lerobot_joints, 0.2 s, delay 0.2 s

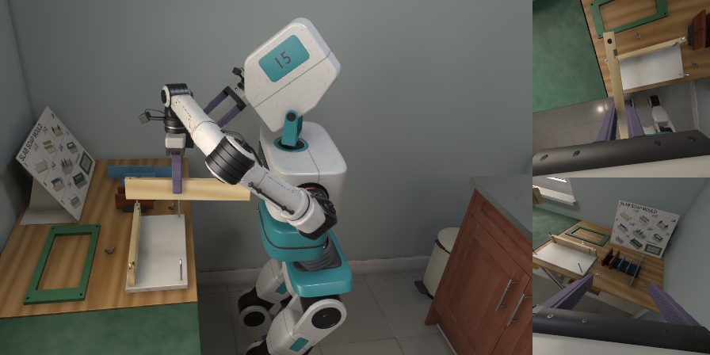R joints -40 51 101 130 -71 99 -6, 275 -454 284, 74 20 -64, 26 -97 0, 128. L joints 132 14 -100 86 -53 101 66, 396 54 311, 1 13 -99, -8 -99 -14, 18. Torso joints 325. Base. Camera 372 1125 1004, -18 -84 -52, -98 16 7
{"right_j1.pos": -40.0, "right_j2.pos": 50.7, "right_j3.pos": 101.4, "right_j4.pos": 130.3, "right_j5.pos": -71.0, "right_j6.pos": 99.1, "right_j7.pos": -6.5, "right_grip.pos": 100, "left_j1.pos": 132.3, "left_j2.pos": 13.8, "left_j3.pos": -99.7, "left_j4.pos": 86.4, "left_j5.pos": -52.7, "left_j6.pos": 101.3, "left_j7.pos": 65.6, "left_grip.pos": 14, "t1.pos": 324.6, "forward.pos": 0.0, "left.pos": 0.0, "turn_left.pos": 0.0}

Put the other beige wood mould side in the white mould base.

{"right_j1.pos": -40.0, "right_j2.pos": 50.6, "right_j3.pos": 101.4, "right_j4.pos": 130.3, "right_j5.pos": -71.0, "right_j6.pos": 99.2, "right_j7.pos": -6.5, "right_grip.pos": 100, "left_j1.pos": 133.0, "left_j2.pos": 12.5, "left_j3.pos": -100.7, "left_j4.pos": 86.9, "left_j5.pos": -49.8, "left_j6.pos": 99.5, "left_j7.pos": 76.5, "left_grip.pos": 0, "t1.pos": 324.6, "forward.pos": 0.0, "left.pos": 0.0, "turn_left.pos": 0.0}
